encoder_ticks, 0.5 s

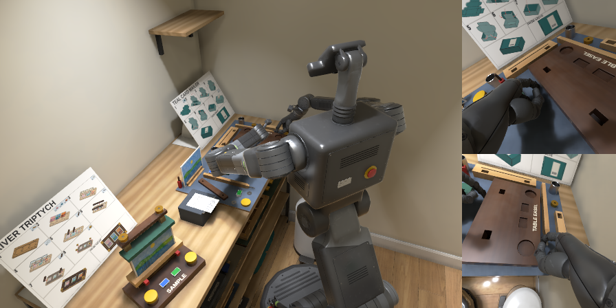R joints 63 35 -73 64 80 -53 12, 580 -195 873, -26 20 -94, 94 29 -20, 0, tips 32 78 95, 28 110 121, 6 40 64, -10 38 59, -22 37 55. L joints 59 17 -82 79 23 -70 103, 564 24 860, 10 -27 -96, -90 -44 3, 0, tips 33 -78 94, 29 -110 122, 6 -40 64, -10 -38 59, -22 -37 55. Torso joints 373. Base. Camera -654 629 1860, 75 -30 -59, -42 -90 -7
2761,2447,1220,2772,2957,1445,2185,0,32,78,95,28,110,121,6,40,64,-10,38,59,-22,37,55,2720,2239,1118,2949,2315,1248,3218,0,33,-78,94,29,-110,122,6,-40,64,-10,-38,59,-22,-37,55,373,0,0,2048

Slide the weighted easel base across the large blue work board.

2660,2566,1179,3142,2659,1550,2558,0,32,78,95,29,112,120,6,40,64,-10,37,59,-21,37,55,2755,2293,1126,2920,2474,1354,3039,0,33,-78,94,29,-110,122,6,-40,65,-10,-38,59,-22,-37,55,374,0,0,2047
